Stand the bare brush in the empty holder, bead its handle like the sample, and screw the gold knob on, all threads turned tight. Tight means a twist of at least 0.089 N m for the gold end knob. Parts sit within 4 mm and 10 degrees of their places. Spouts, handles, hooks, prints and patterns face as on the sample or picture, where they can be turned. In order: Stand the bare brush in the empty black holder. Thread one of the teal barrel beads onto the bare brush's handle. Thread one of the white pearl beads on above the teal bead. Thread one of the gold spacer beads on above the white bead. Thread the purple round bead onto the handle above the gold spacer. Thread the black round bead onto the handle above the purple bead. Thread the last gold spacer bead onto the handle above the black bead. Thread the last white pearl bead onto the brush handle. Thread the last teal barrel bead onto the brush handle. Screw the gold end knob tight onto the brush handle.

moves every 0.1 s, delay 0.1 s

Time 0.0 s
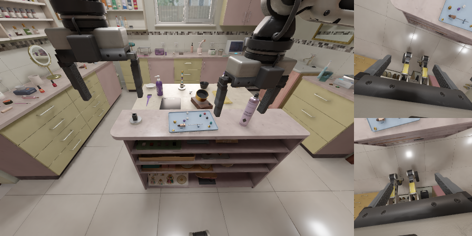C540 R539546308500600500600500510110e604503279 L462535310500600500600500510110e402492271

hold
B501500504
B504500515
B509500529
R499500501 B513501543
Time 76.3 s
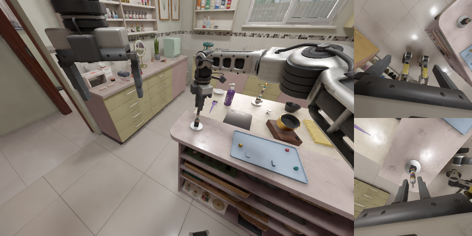C539 R527582369500600500526500403024e567519310 L463535313500600500599500511110e404492274

R518498502500500500497
R530501494500501500500
R539505484500503500500e542492486
R543508475500503500500
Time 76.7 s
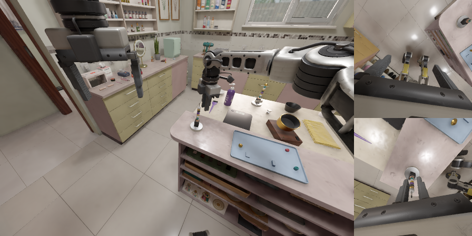C539 R537582368500600500525500403021e573519308 L463535313500600500599500511110e404492274

R542510470500503500500
R542511469500504500500
R542511469500504500500
R542511469499504500500
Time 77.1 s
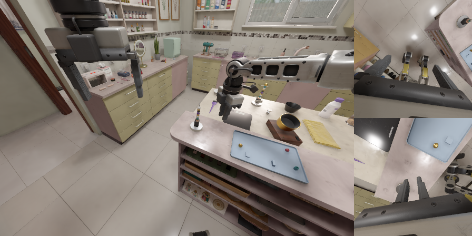C539 R556586355500600500519500402021e595517299 L463534313500600500599500511110e404492274

R542512469499504500500
R542512469500504500500
R542511469500504500500e532507463
R541511469499503500500e528510463
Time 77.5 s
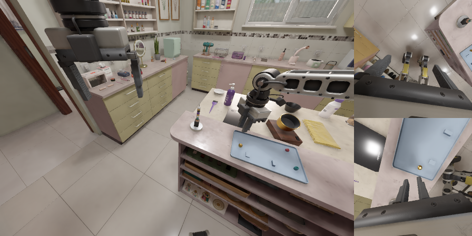C539 R574591341500600501513501401021e612520284 L463534313500600500599500511110e404492274

R541511469499503500500e526518461
R542512469500504500500
R543512469500504499500
R542511469499504499500
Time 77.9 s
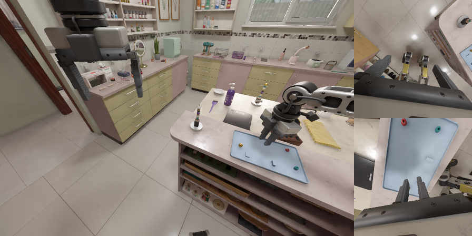C539 R593596327499600501508501400021e624526266 L463534313500600500599500511110e404492274

R542511469499504500500
R541511470500503500500
R537510472500503500500
R528510479
